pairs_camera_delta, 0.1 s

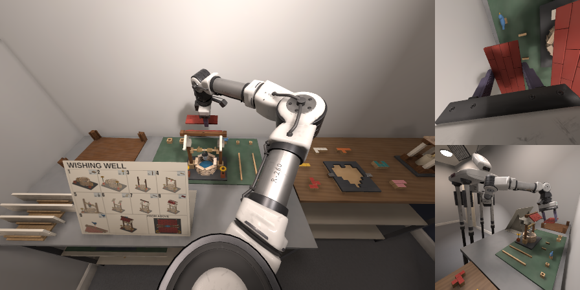R -53 -131 731, 2 47 88, -4 88 -47, 59. Base. Camera 642, 0 -72 -70

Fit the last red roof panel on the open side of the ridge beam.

position x=+3 y=-2 z=-66 rotation rx=+8.5 ry=+0.3 rz=-0.4 grip=-10 | base forward=+0 left=+0 turn_left=+0.0
